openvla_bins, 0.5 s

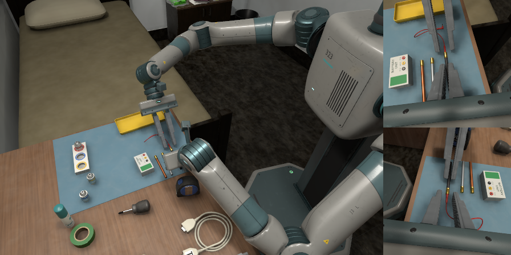R -81 56 952, 27 96 8, -92 28 -28, 25. L -55 98 909, -27 11 96, 92 -28 29, 7. Camera 733, 0 -70 -71

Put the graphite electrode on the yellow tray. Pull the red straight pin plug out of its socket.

128 128 128 128 128 128 0 128 128 128 128 128 128 0
